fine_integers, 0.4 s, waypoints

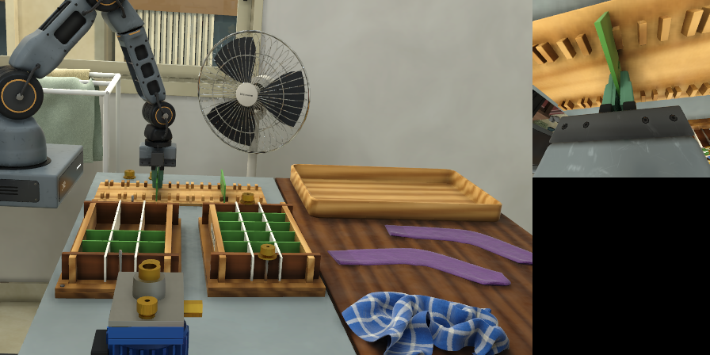R 381 162 38, 1 0 -100, 100 6 1, 3. Base. Camera 534 -1605 563, 8 96 -27, 100 -6 7
38094,16162,3772,21466,22874,51,331,0,0,0

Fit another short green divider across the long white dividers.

38003,15340,12331,21887,22532,-11,30,5,0,-1
